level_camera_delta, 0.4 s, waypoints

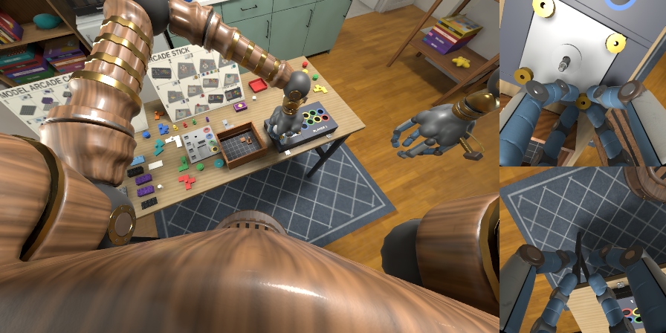R 553 522 306, 0 100 0, -77 0 63, 30, tips 0 -25 178, 25 0 179, 0 25 179, -24 0 178. L 143 646 442, 1 100 4, 100 -2 6, 23, tips 0 21 179, 22 1 178, 0 -21 178, -21 1 178. Base. Camera 1521, -1 91 41, 100 1 0

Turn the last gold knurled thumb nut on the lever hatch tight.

R500500500500500500499t500500500i500500500m500500500r500500500 L500491500500434497506t500503500i503499501m500497501r496499501 B500500500
